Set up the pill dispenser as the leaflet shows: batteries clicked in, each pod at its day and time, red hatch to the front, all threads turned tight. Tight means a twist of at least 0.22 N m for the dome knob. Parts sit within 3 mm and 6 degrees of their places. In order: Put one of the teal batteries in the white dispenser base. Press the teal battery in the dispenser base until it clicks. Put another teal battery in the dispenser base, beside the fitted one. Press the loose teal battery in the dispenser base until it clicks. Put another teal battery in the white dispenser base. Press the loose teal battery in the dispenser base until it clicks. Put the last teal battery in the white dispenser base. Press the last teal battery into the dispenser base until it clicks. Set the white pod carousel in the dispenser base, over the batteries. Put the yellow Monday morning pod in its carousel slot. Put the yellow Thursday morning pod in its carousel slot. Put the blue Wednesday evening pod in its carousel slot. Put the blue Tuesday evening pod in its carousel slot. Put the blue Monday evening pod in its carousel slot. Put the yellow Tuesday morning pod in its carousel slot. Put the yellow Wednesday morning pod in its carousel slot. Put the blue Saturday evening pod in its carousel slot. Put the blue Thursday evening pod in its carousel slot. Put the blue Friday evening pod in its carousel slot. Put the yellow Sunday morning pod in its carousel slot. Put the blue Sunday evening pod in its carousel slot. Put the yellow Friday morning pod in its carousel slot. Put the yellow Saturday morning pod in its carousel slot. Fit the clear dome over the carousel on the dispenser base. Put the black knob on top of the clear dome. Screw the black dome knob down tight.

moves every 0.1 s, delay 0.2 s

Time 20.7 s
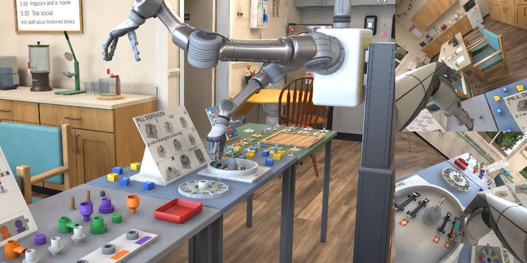C511 R521638777500600501448500415016t515528634i516574636m507547580r489543571e593545842 L429525714500600500596500471104t509510633i525388635m506387635r489387631e505514646

R501502500t500501500i500499500m500500501r500500501
R502503500t500502500i500497500m500500501r500500501
R502503501t500507498i501492498m500500498r500500498
R501504501t500499500i500503500m499500500r500500499
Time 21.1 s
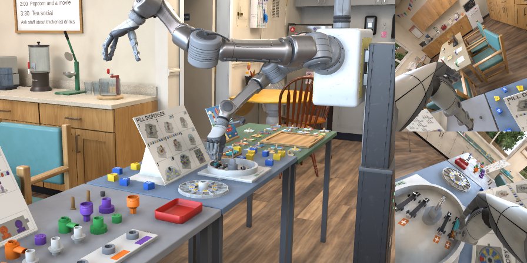C511 R521639776500600501448500415011t515531633i517569635m507547580r489543571e593546842 L429525714500600500596500471104t509510633i525388635m506387635r489387631e505514646

R501505500i499504501m500500501r500500501
R501505500t499495502i498509502m500500502r500500501
R501506500t499494502i498510502r500500501
R501506500t499494502
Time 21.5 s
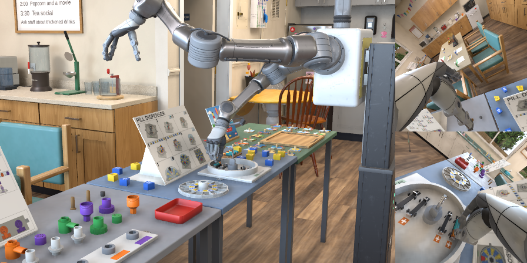C511 R521640776500600501448500415007t516533633i517567634m507547580r489543571e593547841 L429525714500600500596500471104t509510633i525388635m506387635r489387631e505514646

R502507500t499494501i499508501
R501499500t499494501i499509502
Rt499493501i498509502
R501500500t499496501
